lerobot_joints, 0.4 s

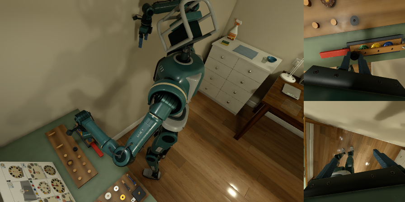R joints -3 133 28 122 133 -81 42, 328 -268 1274, 8 -2 -100, 0 -100 2, 110. L joints 28 52 -34 97 -123 93 65, 437 351 913, 1 0 -100, 63 -77 1, 23. Torso joints 507. Base. Camera 31 741 1810, 11 -67 -73, -95 -28 11
{"right_j1.pos": -2.5, "right_j2.pos": 132.7, "right_j3.pos": 27.6, "right_j4.pos": 122.2, "right_j5.pos": 133.4, "right_j6.pos": -81.3, "right_j7.pos": 42.1, "right_grip.pos": 100, "left_j1.pos": 27.9, "left_j2.pos": 52.2, "left_j3.pos": -34.2, "left_j4.pos": 96.6, "left_j5.pos": -122.9, "left_j6.pos": 92.7, "left_j7.pos": 65.0, "left_grip.pos": 21, "t1.pos": 507.3, "forward.pos": 0.0, "left.pos": 0.0, "turn_left.pos": 0.0}

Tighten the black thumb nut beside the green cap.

{"right_j1.pos": -2.6, "right_j2.pos": 132.7, "right_j3.pos": 27.6, "right_j4.pos": 122.1, "right_j5.pos": 133.4, "right_j6.pos": -81.3, "right_j7.pos": 42.0, "right_grip.pos": 100, "left_j1.pos": 32.6, "left_j2.pos": 55.5, "left_j3.pos": -42.1, "left_j4.pos": 96.3, "left_j5.pos": -118.8, "left_j6.pos": 88.7, "left_j7.pos": 16.7, "left_grip.pos": 14, "t1.pos": 507.3, "forward.pos": 0.0, "left.pos": 0.0, "turn_left.pos": 0.0}
